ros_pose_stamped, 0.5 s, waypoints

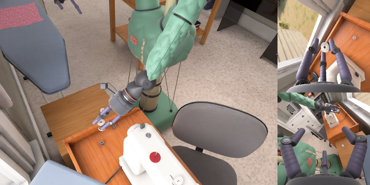R 496 -82 1205, -1 96 -27, 100 2 0, 102. L 632 399 981, 75 -10 -65, -44 -81 -38, 33. Camera 771 784 1629, -41 -51 -76, -82 56 7
right_pose: {position: {x: 0.4965, y: -0.0819, z: 1.2052}, orientation: {x: -0.558, y: -0.566, z: -0.425, w: 0.432}}
right_gripper: {position: 0.1019}
left_pose: {position: {x: 0.6321, y: 0.3992, z: 0.9814}, orientation: {x: -0.861, y: 0.293, z: -0.408, w: 0.082}}
left_gripper: {position: 0.0331}

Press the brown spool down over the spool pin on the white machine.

right_pose: {position: {x: 0.4966, y: -0.0811, z: 1.2052}, orientation: {x: -0.558, y: -0.567, z: -0.426, w: 0.431}}
left_pose: {position: {x: 0.5615, y: 0.5738, z: 1.0747}, orientation: {x: -0.873, y: 0.255, z: -0.404, w: 0.097}}
left_gripper: {position: 0.0213}
